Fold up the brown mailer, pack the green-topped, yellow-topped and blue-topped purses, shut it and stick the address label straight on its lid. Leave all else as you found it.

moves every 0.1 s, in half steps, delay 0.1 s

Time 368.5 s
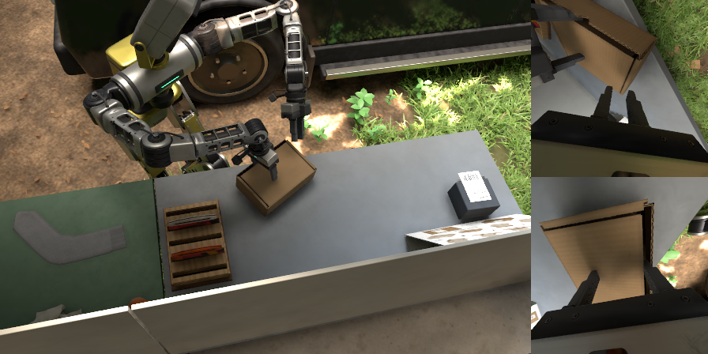C559 R513820447520598492430520568075e434759427 L535807468506573432564550559012e530765578

L428536440488504523488e513510456
L457540463491502515500e508510472
R500504500 L485540489
R500504500501500502500 L500534500
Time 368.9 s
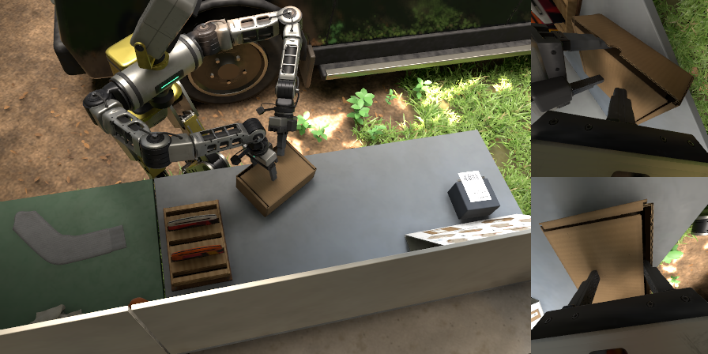C559 R513820447521597492430521568074e434758427 L525814460496569428558560555000e532766571

L500528500
L501526502
R500500500 L501530502
R498490501 L503528500
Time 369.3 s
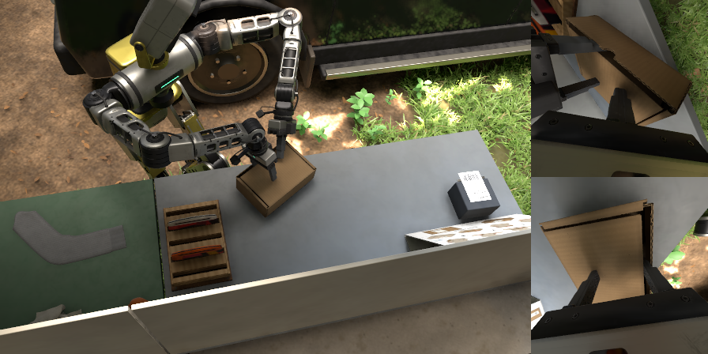C559 R513821447522597490430523567074e434758427 L525817460496568427558561554000e532769571

R497480503 L503526500
R494472502
R493466504
R491456505
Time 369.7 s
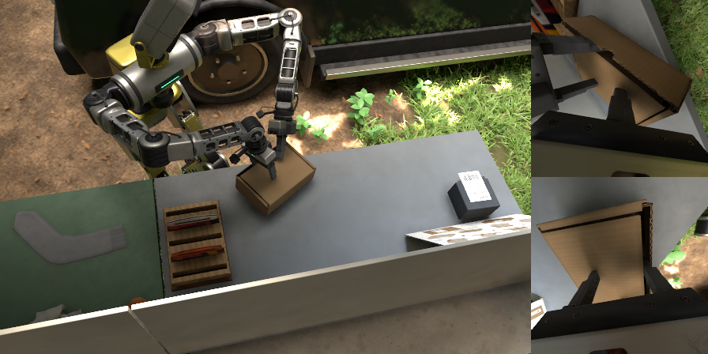C559 R512818447523597489430524567074e433757426 L525816460496567426558562552000e532769572

R488448507e493474504
R489456506
hold
hold
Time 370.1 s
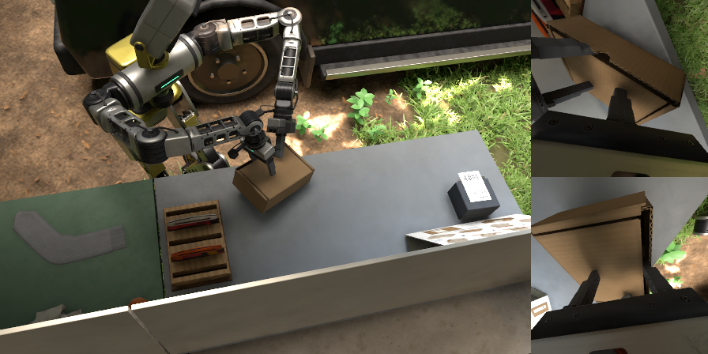C559 R511813448523597489431524568073e432754427 L524814460495565425558563551000e532769572

hold
R494492502
R497502503
R500510500 L509548505
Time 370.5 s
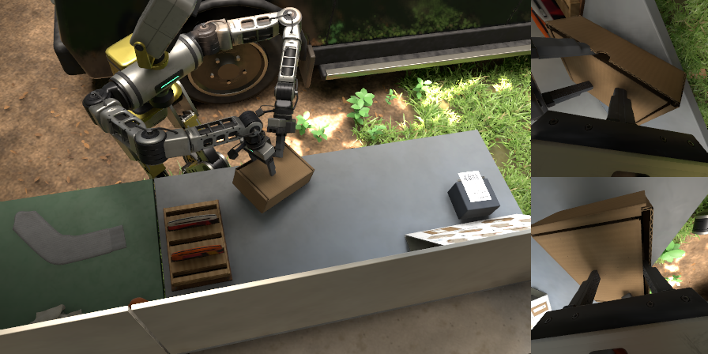C559 R511814448523597490431524568073e432754427 L524815459495565425558563551000e532769572

R504514502 L512550505
R507520502 L511550507
R507520502 L509548508
R507520502 L506546508
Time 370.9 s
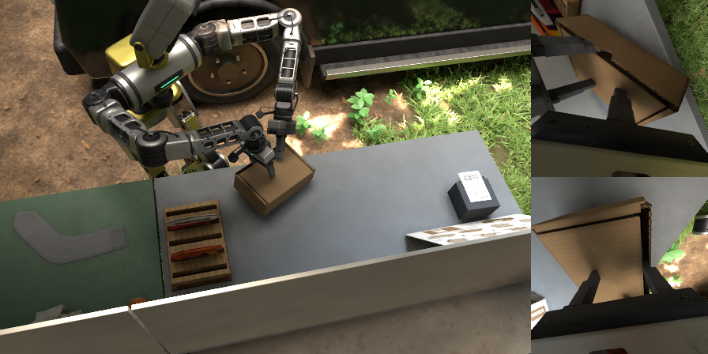C559 R511818447522597490431523569073e433756426 L524816459496566425558563551000e532769572

R507518502 L504544507
R505510503509498511500 L504540507
R501500504517498517500
R499500506525498521500
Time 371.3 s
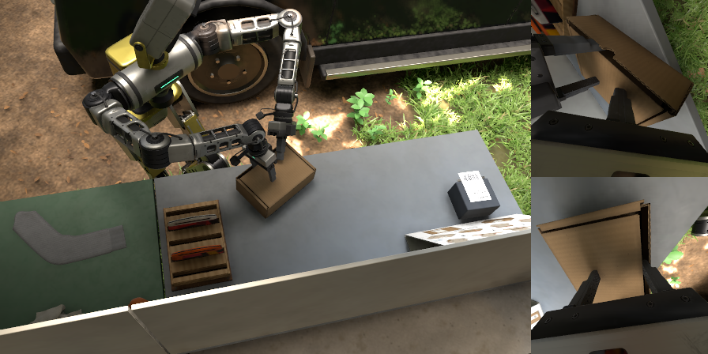C559 R512821447519598492430519569073e435759427 L525817459497566425559562552000e532770571

R498502507530498524500
R495502509534498529500
R493502511537498532500
R492502512539498535500
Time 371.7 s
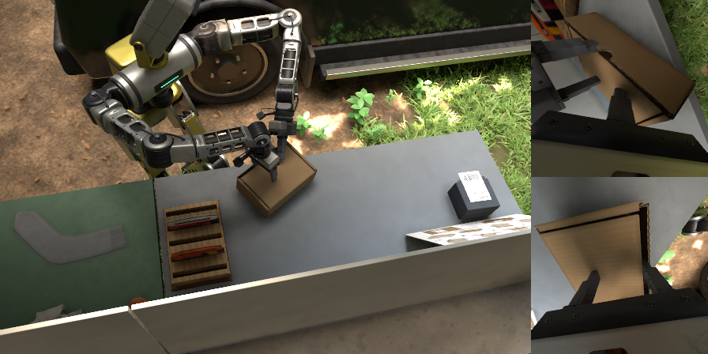C559 R513819446514599498429511570073e436761428 L526816458497564424559563551000e532769571

R489504515542498538500
R487508516539498535500
hold
hold
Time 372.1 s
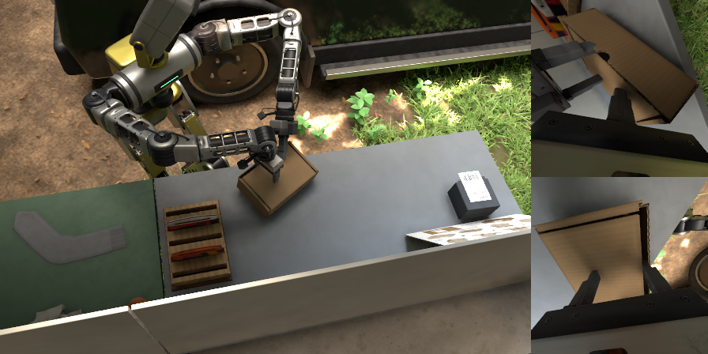C559 R514818445508600505429502570073e439763431 L527814457499562422559564549000e532769571

hold
hold
hold
R482520520521498519500e510514510 L488562523
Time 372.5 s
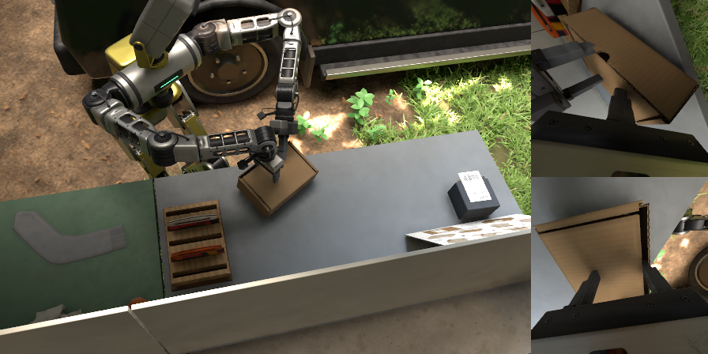C559 R514818445508600505429502570073e439763431 L527814457499562421559564549000e532769571

R482522520512498511500 L488558523
R487520516506498508500 L490550519
R492516509505500506500 L496538514
R497512505501500502500 L499526511514502501500
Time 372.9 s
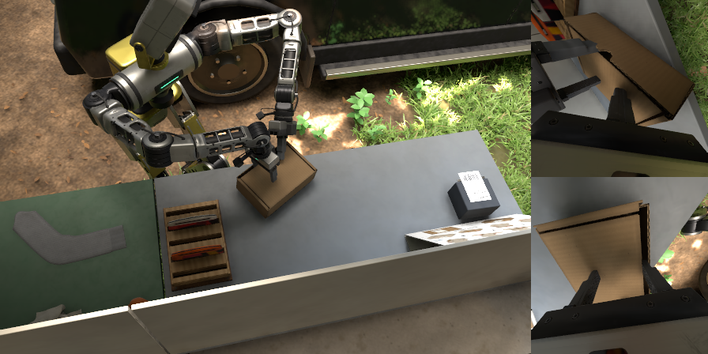C559 R512820447516599496430514570073e435759428 L525817459497566425558562552000e532770571

R498508501499498498500 L504514507511502501500
L512492508
R497500500507500505500 L522472511
L540472508
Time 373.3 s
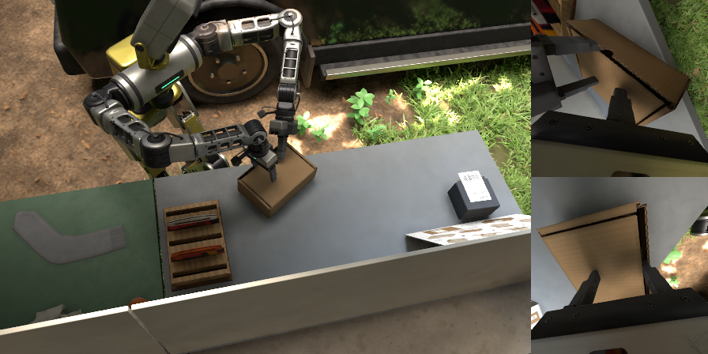C559 R513821447519598493430519569072e434759427 L527816460496569428558561554000e532769571

R497504503 L552486504
L560498500
L560502500e502504493
L556504498e502502490
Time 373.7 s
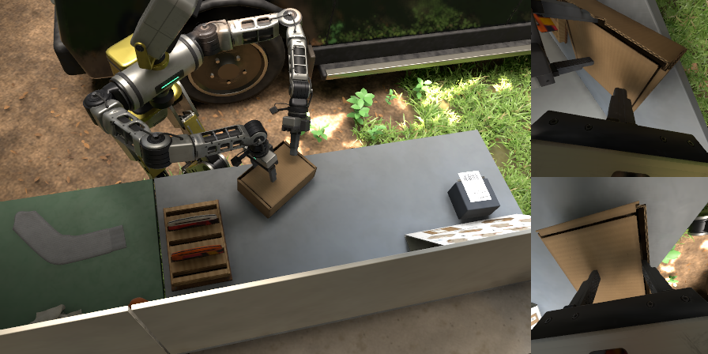C559 R512821447519598493430518569072e434759427 L538813461496569428559560554000e532769572

L548506499
L531518500
L513528500
L502532499
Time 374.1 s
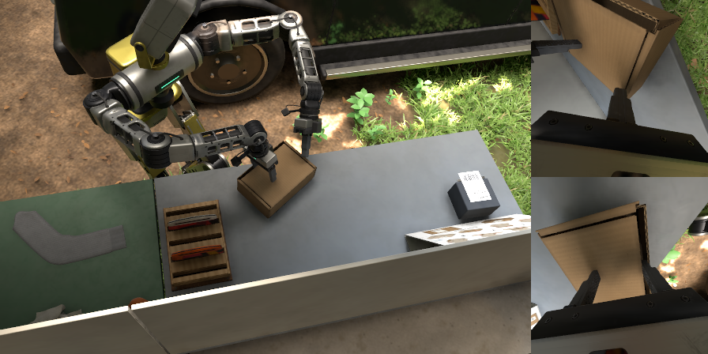C559 R512821447519598493430518569072e434759427 L546817461496569428559560554000e532771570

R498502501501500502500 L500530500
R498498501492500494500 L500528500
R500492500482500484500
R500486500478498479500e484464500
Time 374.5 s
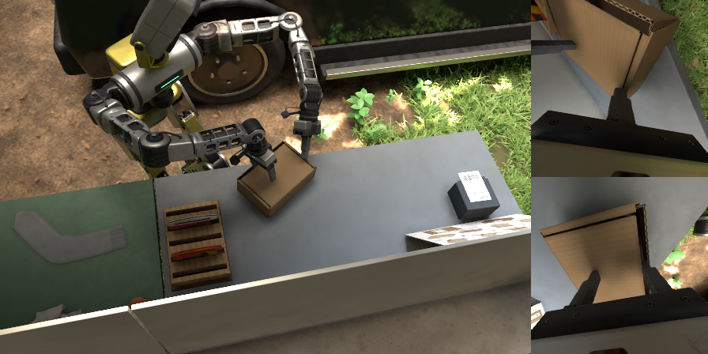C559 R512820447525596486432528568072e433757426 L546818461496568427559561553000e532772571

R498486501477498478500
R498484501475500479500
R497484503475500479500
R497482503475498479500
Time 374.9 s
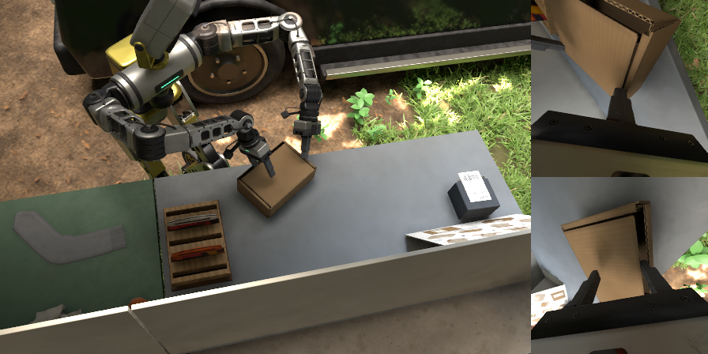C559 R512817447539587470438549561072e431751427 L546818461496568427559561553000e532773571

R495480504477498478500
R495480504475498476500
R495478504475498479500
R497484503485500489500e503480516
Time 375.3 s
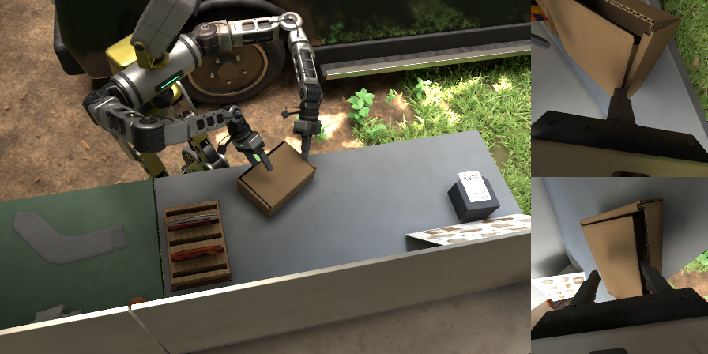C559 R511814448554572456448570550073e431746430 L546817461496568427559561553000e532773571

R498492501495500497500
hold
hold
hold
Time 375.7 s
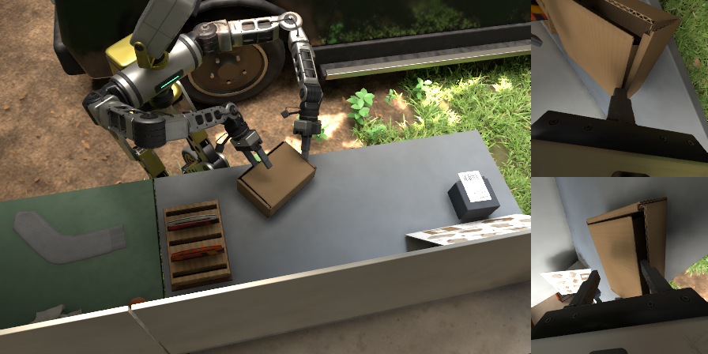C559 R511813448556568452451574547073e431744432 L546817461496568427559561553000e532772571

R495488504
R489480509
R481472515
R478474518
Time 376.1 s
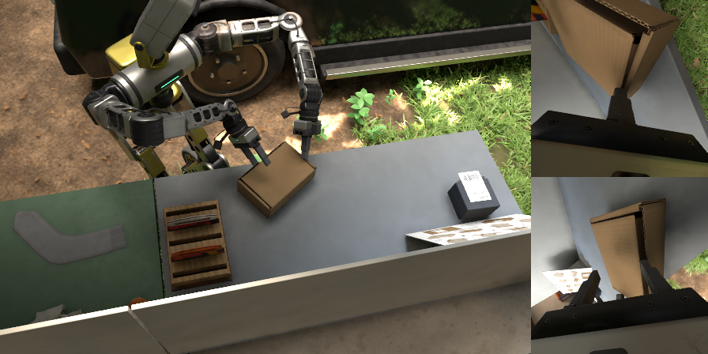C559 R509809450556568453451574547072e430742432 L546818461496568427559561553000e532772571

R486484511
hold
hold
hold
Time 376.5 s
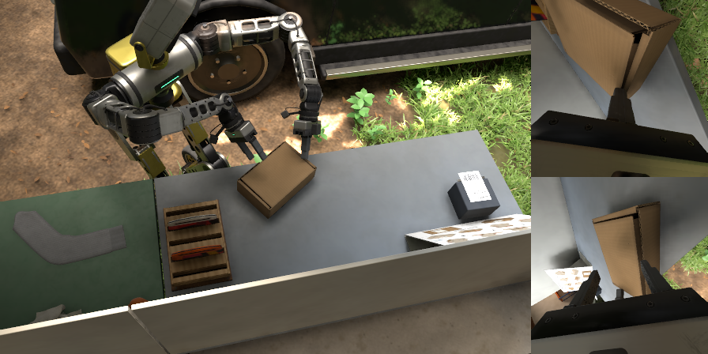C559 R506806452556568453451574547072e428739432 L546818461496568427559561553000e532773571

hold
hold
R503504497
hold
R504504499
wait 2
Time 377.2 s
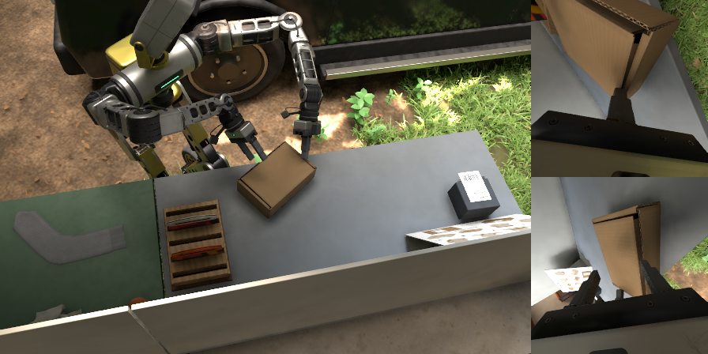C559 R507806452556568453451573547072e429739432 L546818461496568427559561553000e532773571

R505502493501502502500
R508502488501502504476
R509504485501504504500
R507506486501504504460
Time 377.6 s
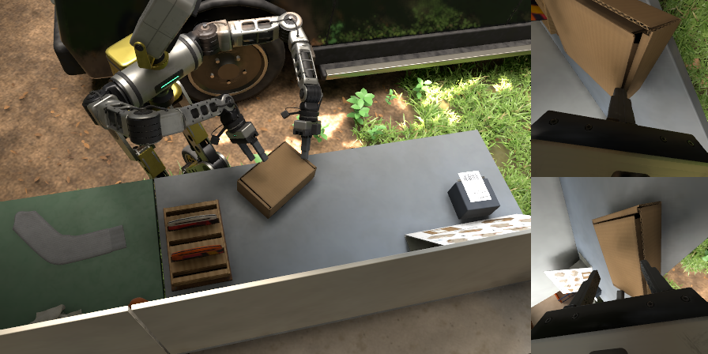C559 R507807451555569452450573547065e429740432 L546818461496568427559561553000e532772571

R508504488501504504500
R510508487501504504476
R510528487500502503500
R511546488
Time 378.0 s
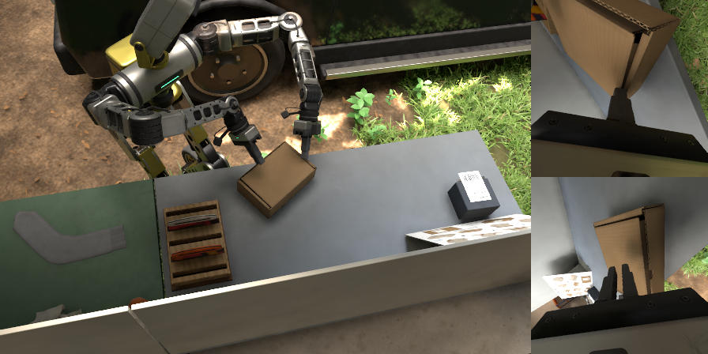C559 R509807448551571451450571549000e430741432 L546818461496568427559561553000e532772571

R509548492e515520503
R506542495
R503538497
R503534500 L503524500
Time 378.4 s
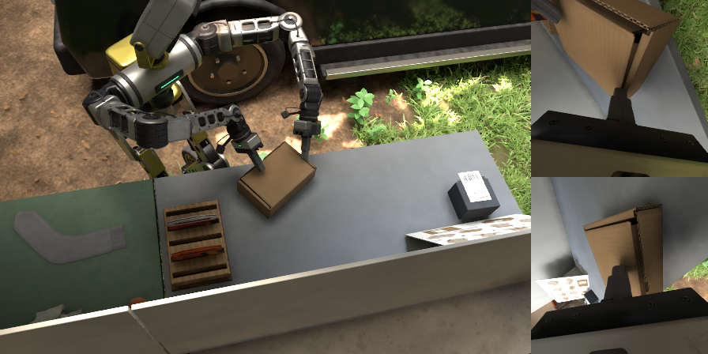C559 R510818447551570451449571549000e433747432 L546818461496568427559561553000e532773571

R508522501 L511524494
R514518504 L520524486
R525516511 L537524475
R533516515 L547524466
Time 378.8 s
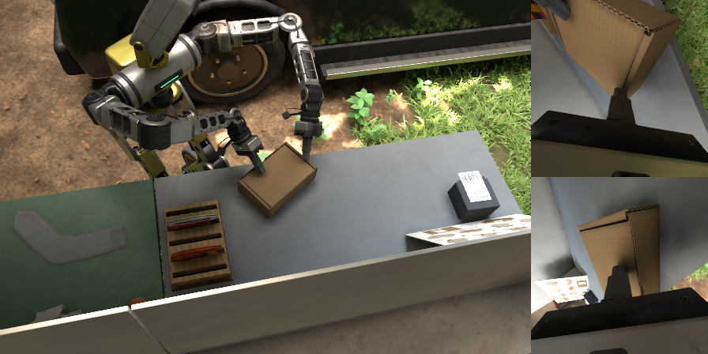C559 R511819447551569450450572549000e435748433 L548818460496568427559561553000e533773569

R538516518 L552524460e506510441
R541516521 L551524455e504506435
R542516523 L547524453
R543516521 L545524450
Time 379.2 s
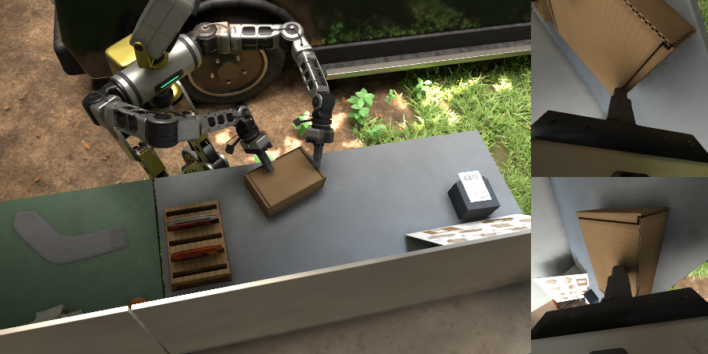C559 R520819450551569449451572549000e441751439 L559818451495568427559561553000e534775555

R545516520 L542524450
R546518519 L537524451
R540516517e522518526 L528524459
R530514514e515510521 L519520466
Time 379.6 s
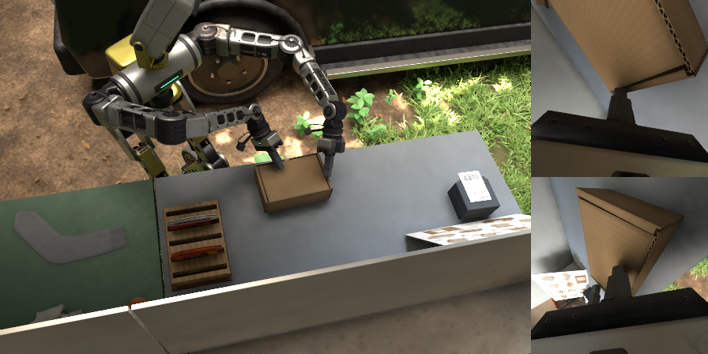C559 R528819452551569449451572549000e444754443 L566818443495568427559561553000e533777545

R519498510 L511502478
R508478506 L502482490
R494458499 L497468505502502493500
R479448494501500502500 L495460522504504486500
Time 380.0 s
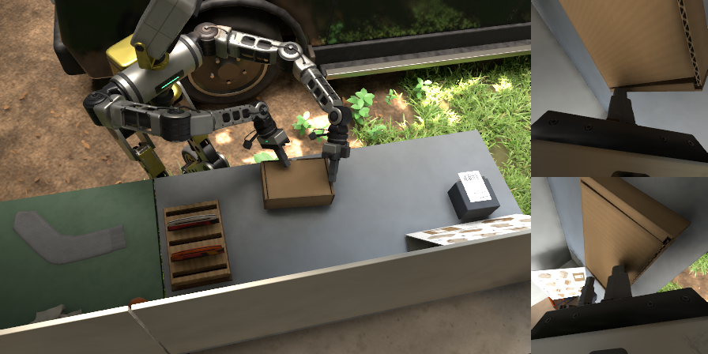C559 R532816453551571450449571549000e445753445 L568816439496570428559560554000e532775540

R461446488503500503500 L493468542506506479500
R447446479 L489476556508510472510e508460566
R436444475504500502500 L485478564510512468508
R431442476505500503500e439450460 L485480564512512467500
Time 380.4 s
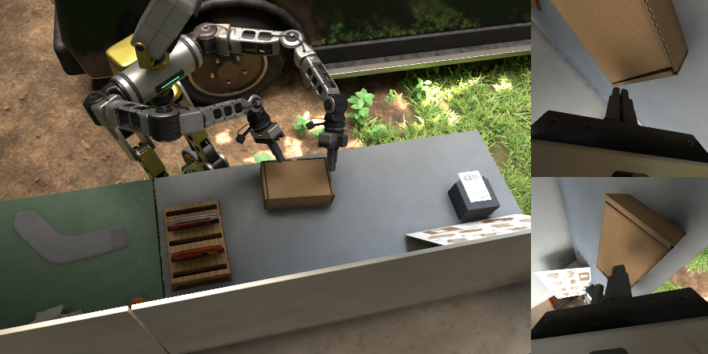C559 R524806451550572451448570550000e439746439 L567809447503573431570548553010e533769549

R433444475504500505500e435454465 L488482564513512469500
R438448478e439464470 L487480563511512470508
R460468486e461480481 L487480563510512468500
R485488494501500502500 L487480563510510468500
